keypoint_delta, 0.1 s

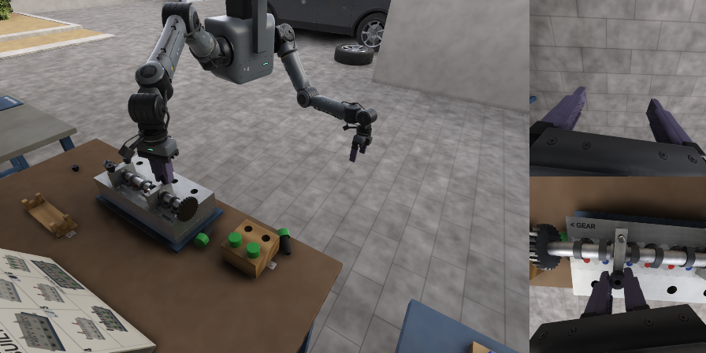R -280 497 637, -1 100 0, -95 0 32, 21. L 479 780 1196, 0 100 0, 67 0 74, 94. Base. Camera 1526, 1 61 79, 100 -1 0

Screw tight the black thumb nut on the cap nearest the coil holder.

R500500500486500493514500507 L500500500 B500500500
